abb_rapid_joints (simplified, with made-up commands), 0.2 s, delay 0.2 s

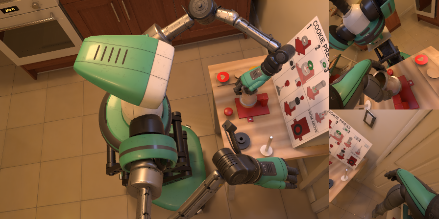R joints 28 112 26 110 111 -87 28, 410 -342 380, 0 0 -100, 100 0 0, 96, tips 15 -12 123, 21 106 124, 4 106 125, -13 107 122, -28 104 102. L joints 126 17 -114 74 148 -102 -121, 463 51 153, 1 2 -100, 99 14 1, 56, tips 15 -11 124, 24 -80 126, 6 -85 126, -10 -42 57, -22 -42 52. Torso joints 182. Base. Camera 265 -529 1224, -12 45 -88, 98 -9 -18
T_ROB_R: MoveAbsJ [28.1,112.3,26.4,109.5,111.0,-86.9,27.9], v10, fine, tool0;
T_ROB_R: g_MoveTo 96.0;
T_ROB_R: Set_thumb [14.9,-12.0,123.1];
T_ROB_R: Set_index [21.1,105.6,124.2];
T_ROB_R: Set_middle [3.9,106.3,125.3];
T_ROB_R: Set_ring [-12.6,106.7,121.6];
T_ROB_R: Set_little [-28.2,104.4,102.2];
T_ROB_L: MoveAbsJ [126.3,17.0,-114.2,73.6,147.8,-102.1,-120.8], v10, fine, tool0;
T_ROB_L: g_MoveTo 56.4;
T_ROB_L: Set_thumb [15.3,-11.1,124.3];
T_ROB_L: Set_index [23.9,-80.2,125.5];
T_ROB_L: Set_middle [6.0,-84.6,126.2];
T_ROB_L: Set_ring [-9.8,-42.2,57.4];
T_ROB_L: Set_little [-22.5,-41.6,52.2];
Set_torso [181.7];
Set_base [0.0,0.0,0.0];

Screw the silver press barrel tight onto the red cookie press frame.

T_ROB_R: MoveAbsJ [28.6,112.5,25.8,109.4,111.2,-86.8,27.7], v20, fine, tool0;
T_ROB_L: MoveAbsJ [122.7,35.4,-105.1,91.2,142.4,-77.4,-77.3], v400, fine, tool0;
T_ROB_L: g_MoveTo 55.5;
T_ROB_L: Set_thumb [15.3,-13.4,124.3];
T_ROB_L: Set_middle [6.0,-80.9,125.4];
T_ROB_L: Set_ring [-9.7,-39.9,65.9];
T_ROB_L: Set_little [-21.3,-39.0,59.4];
